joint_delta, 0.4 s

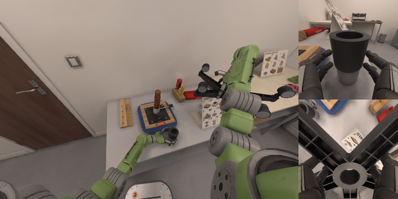R joints 35 64 31 18 119 149 115, 584 -551 1091, 0 0 -100, 86 -51 0, 118, tips 17 -64 145, 18 70 144, -18 46 146, -18 -40 146. L joints -29 5 16 47 109 -57 -4, 453 -231 767, 17 -96 -21, -98 -17 0, 83, tips 18 50 147, 18 -49 147, -18 -49 147, -18 49 147. Torso joints 697. Base. Camera 117 -13 1545, 70 -7 -71, -10 -100 0

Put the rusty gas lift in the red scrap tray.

R497498512494488504497485t502555495i493428494m496425460r497569462 L575401550583474416569501t500500500i500500500m500500500r500500500 B500500500
